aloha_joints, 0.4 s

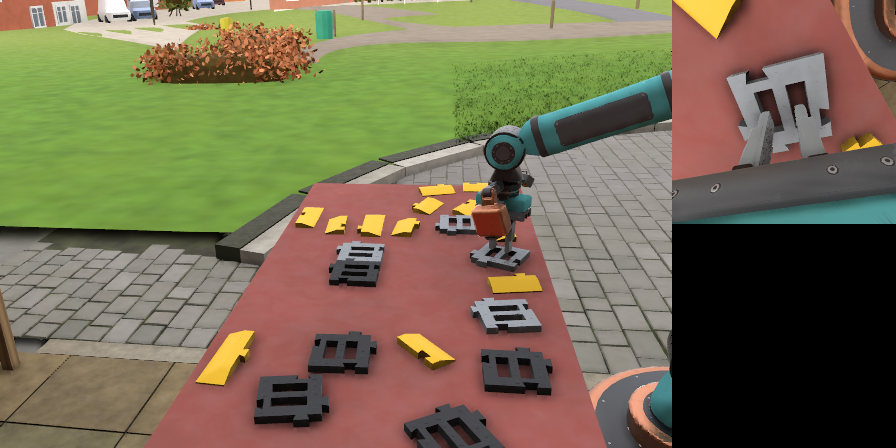R joints 8 -13 126 0 67 -77, 493 -58 836, 0 0 -100, -94 35 0, 25. Base. Camera 468 1278 1407, 27 -89 -37, -96 -28 -4
[0.134, -0.227, 2.192, 0.002, 1.174, -1.352, 0.23, 0.000, 0.000, 0.000]

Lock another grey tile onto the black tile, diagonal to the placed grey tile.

[0.138, -0.228, 2.202, 0.002, 1.165, -1.365, 0.23, 0.000, 0.000, 0.000]
